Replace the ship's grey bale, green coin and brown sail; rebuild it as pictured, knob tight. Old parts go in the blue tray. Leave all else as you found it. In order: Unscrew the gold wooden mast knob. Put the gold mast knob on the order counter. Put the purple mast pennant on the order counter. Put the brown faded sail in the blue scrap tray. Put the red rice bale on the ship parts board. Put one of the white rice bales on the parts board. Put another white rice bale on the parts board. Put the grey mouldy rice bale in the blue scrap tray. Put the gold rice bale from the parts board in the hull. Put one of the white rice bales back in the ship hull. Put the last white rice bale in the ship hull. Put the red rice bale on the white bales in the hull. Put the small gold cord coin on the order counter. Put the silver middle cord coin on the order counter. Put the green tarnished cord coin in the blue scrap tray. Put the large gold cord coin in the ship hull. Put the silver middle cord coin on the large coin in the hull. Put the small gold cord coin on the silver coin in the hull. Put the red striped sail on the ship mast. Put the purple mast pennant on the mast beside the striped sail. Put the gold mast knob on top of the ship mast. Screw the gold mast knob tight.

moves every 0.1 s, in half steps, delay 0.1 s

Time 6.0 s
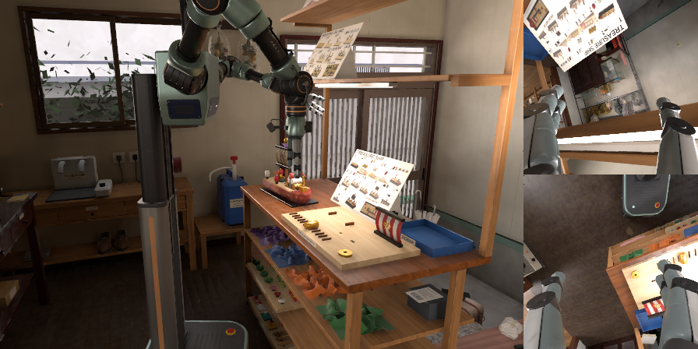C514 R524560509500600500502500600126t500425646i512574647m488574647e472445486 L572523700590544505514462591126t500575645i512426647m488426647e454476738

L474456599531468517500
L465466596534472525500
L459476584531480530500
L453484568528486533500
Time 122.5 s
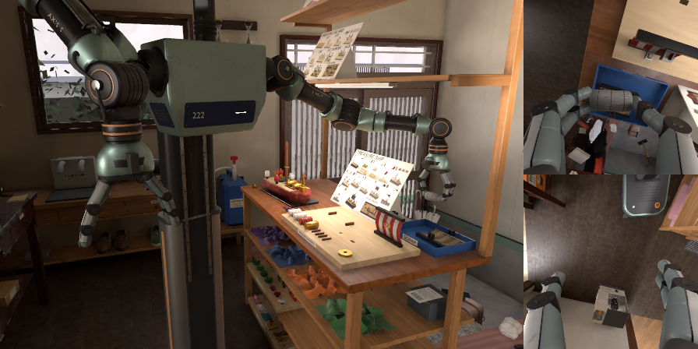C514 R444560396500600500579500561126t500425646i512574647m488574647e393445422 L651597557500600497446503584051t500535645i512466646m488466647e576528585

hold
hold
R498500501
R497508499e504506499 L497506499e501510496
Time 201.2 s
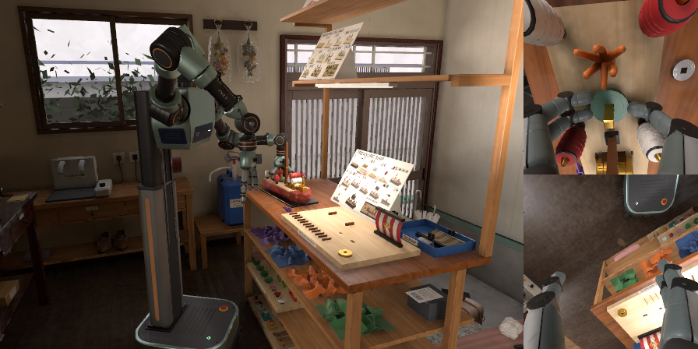C514 R488590547500600500520500598126t500425646i512574647m488574647e433475533 L527632745500600500595501532042t500529629i512471631m488470630e451576768

L497486499
L497478499
L498470501
L498466501
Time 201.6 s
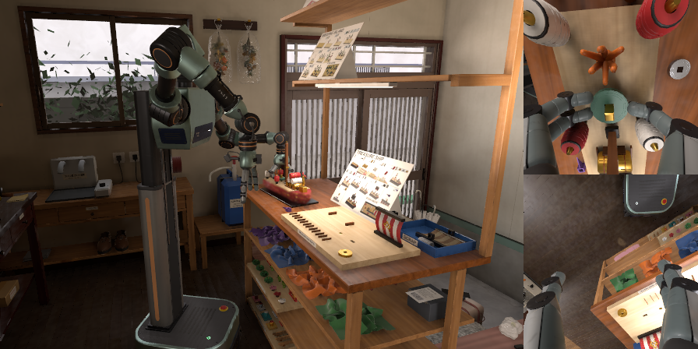C514 R488590547500600500520500598126t500425646i512574647m488574647e433475533 L527628745500600500595500532042t500529629i512471631m488470630e451573770

L498472501
L498484501
hold
hold
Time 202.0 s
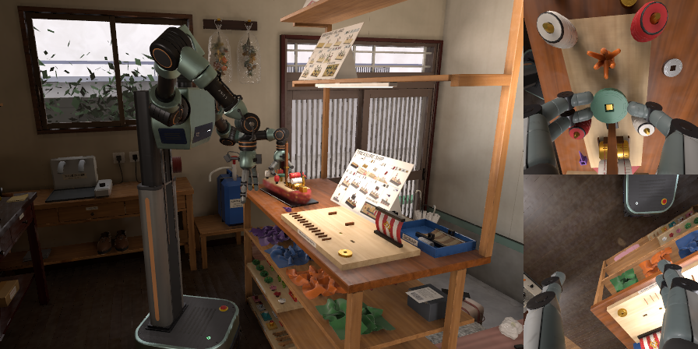C514 R488590547500600500520500598126t500425646i512574647m488574647e433475533 L527625746500600500595500532042t500529629i512471631m488470630e452571772

hold
L497480499i500503499m500502500
L498460501500496500500
L505450509500482500500
L510450518497462499500
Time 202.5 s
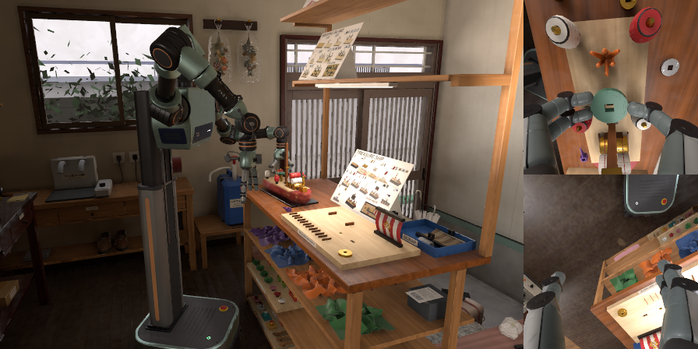C514 R488590547500600500520500598126t500425646i512574647m488574647e433475533 L527620746500600500594500535042t500529629i512471630m488470631e454566775

L517452539498444501500
L522452560498432501500
L523458575498428501500
L523466581499428503500
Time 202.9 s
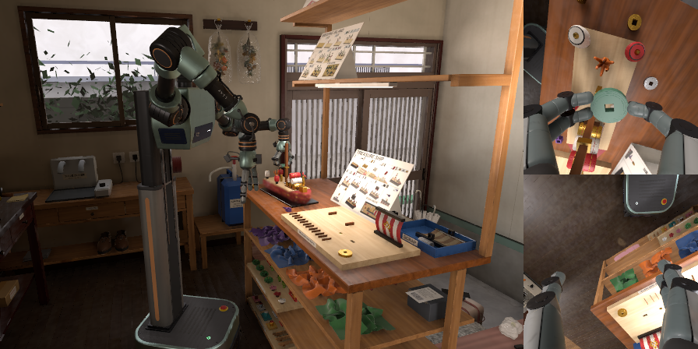C514 R488590547500600500520500598126t500425646i512574647m488574647e433475533 L532610755500600498571501570042t500529629i512471630m488470631e456553781

L521474580501430502500
L522476577503432501500
L516478560502446499500
L512482540500462500500
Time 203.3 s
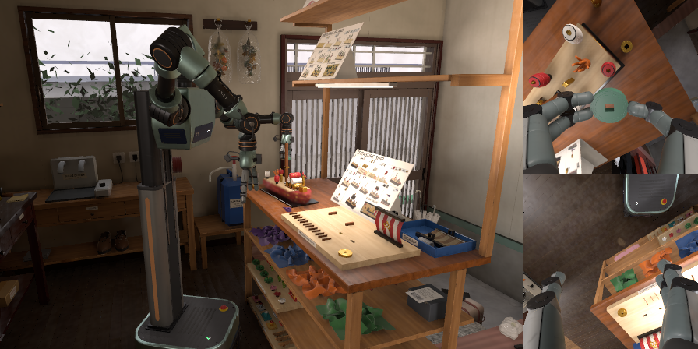C514 R488590547500600500520500598126t500425646i512574647m488574647e433475533 L537605771499600498529502596042t500529629i512471630m488470631e458549782

L505488521503480501500
hold
hold
hold
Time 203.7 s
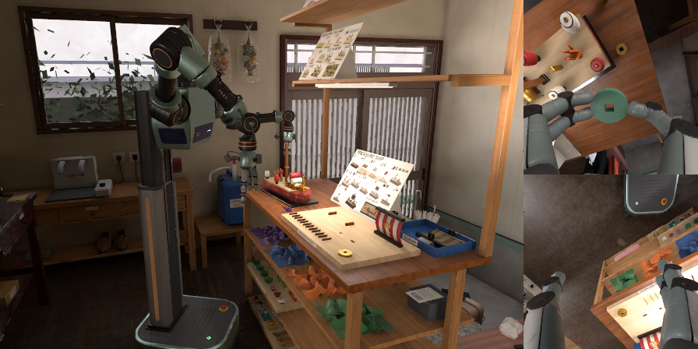C514 R488590547500600500520500598126t500425646i512574647m488574647e433475533 L538603775499600499516501599042t500529629i512471630m488470631e460550781

L496498499
hold
B504497495
B510491487
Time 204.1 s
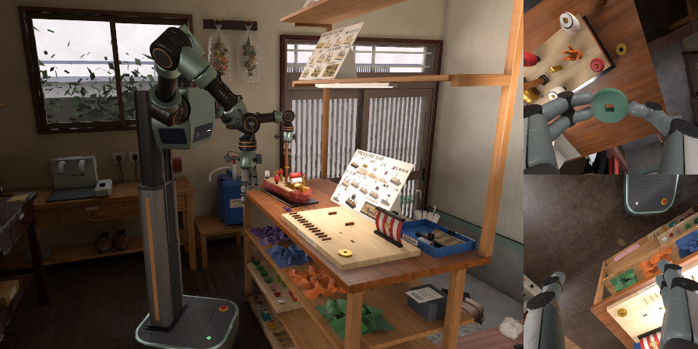C514 R488589547500600500520500598126t500425646i512574647m488574647e433475532 L539603775499600499517501599042t500529629i512471630m488470631e460550781

B518484477
B525477468
B532471458
B537465450
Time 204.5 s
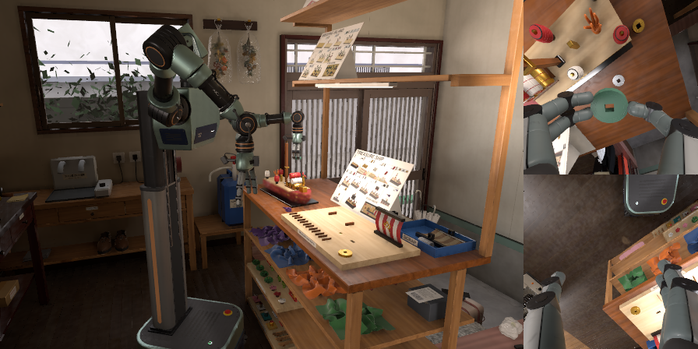C514 R485589529500600500529500596126t500425646i512574647m488574647e430475520 L557604752499600499526501597042t500529629i512471630m488470631e479550765

B541460444
B545457440
B547454436
B551451431
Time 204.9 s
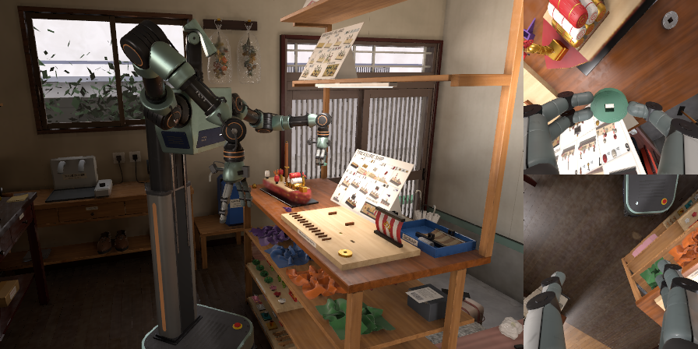C514 R476589495500600500545500589126t500425646i512574647m488574647e419475496 L585604702499600499542501591042t500529629i512471630m488470631e511550729

B551450430
B551451430
B549451432
B547454436
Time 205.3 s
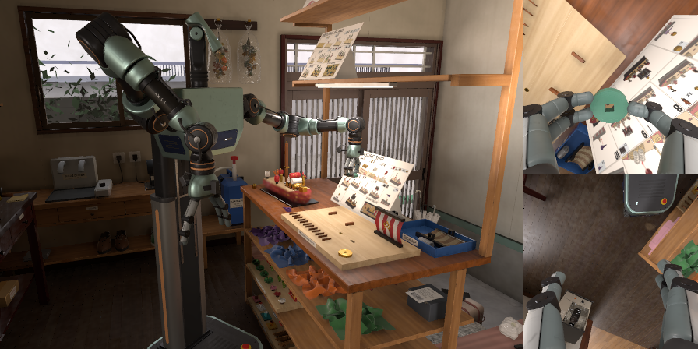C514 R458590458500600500562500578126t500425646i512574647m488574647e402475471 L607604638498600500560501580042t500529629i512471630m488470631e540550680

B543458441
L493496504497500499500 B540462446
B535467452
B530472460
